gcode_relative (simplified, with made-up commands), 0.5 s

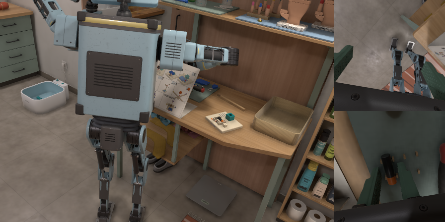R 400 -344 28, 1 0 -100, 86 -51 1, 27. L 380 261 358, 0 0 -100, 0 -100 0, 110. Base. Camera -1281 -305 900, 85 4 -53, 10 -99 8

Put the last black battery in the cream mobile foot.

T1 G91 G1 X0.0 Y0.1 Z-9.7
